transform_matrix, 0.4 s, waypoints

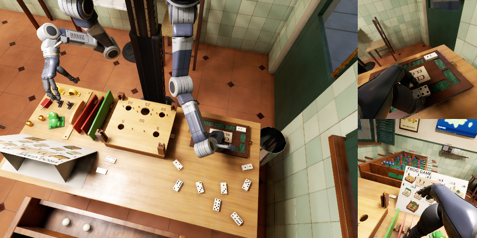R 330 -271 1054, 30 40 -87, 95 -23 22, 96, tips 15 -12 123, 21 106 124, 4 106 125, -13 107 122, -28 104 102. L 424 460 811, 5 41 -91, 99 -13 0, 11, tips 15 -27 124, 17 -62 126, 7 -45 63, -10 -42 56, -22 -41 51. Base. Camera 833 253 1789, -48 -3 -88, -9 100 2
right matrix: 0.109 0.948 0.298 0.330 0.886 -0.228 0.403 -0.271 0.450 0.220 -0.865 1.054; gripper: 0.096; thumb: 0.015 -0.012 0.123; index: 0.021 0.106 0.124; middle: 0.004 0.106 0.125; ring: -0.013 0.107 0.122; little: -0.028 0.104 0.102
left matrix: 0.122 0.991 0.053 0.424 0.904 -0.133 0.406 0.460 0.409 -0.002 -0.912 0.811; gripper: 0.011; thumb: 0.015 -0.027 0.124; index: 0.017 -0.062 0.126; middle: 0.007 -0.045 0.063; ring: -0.010 -0.042 0.056; little: -0.022 -0.041 0.051
base: 0.000 0.000 0.000

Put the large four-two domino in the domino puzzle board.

right matrix: 0.108 0.948 0.299 0.330 0.886 -0.228 0.403 -0.271 0.451 0.221 -0.865 1.054
left matrix: 0.118 0.991 0.062 0.425 0.892 -0.133 0.432 0.459 0.437 0.004 -0.900 0.810; gripper: 0.000; thumb: 0.019 -0.046 0.119; index: 0.019 -0.043 0.119; ring: -0.010 -0.043 0.055; little: -0.021 -0.041 0.052
